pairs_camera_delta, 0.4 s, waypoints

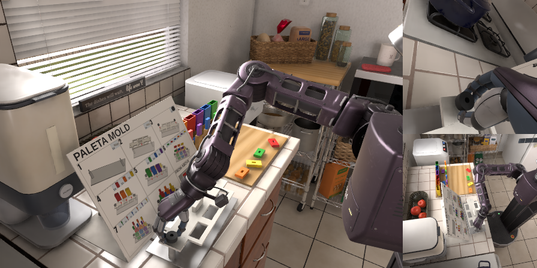R -66 239 734, -3 88 48, -94 15 -32, 22, tips 12 27 104, 20 64 106, 5 60 105, -8 33 55, -18 33 50. Base. Camera 643, 3 -88 -48

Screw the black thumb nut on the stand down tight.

position x=+1 y=+0 z=+1 rotation rx=-2.1 ry=+45.6 rz=+25.3 grip=-22 thumb thumb_x=+3 thumb_y=+18 thumb_z=-7 index index_x=-1 index_y=-13 index_z=-3 middle middle_x=-1 middle_y=-11 middle_z=-3 ring ring_x=+0 ring_y=+0 ring_z=-2 little little_x=+0 little_y=+0 little_z=-2 | base forward=+0 left=+0 turn_left=+0.0
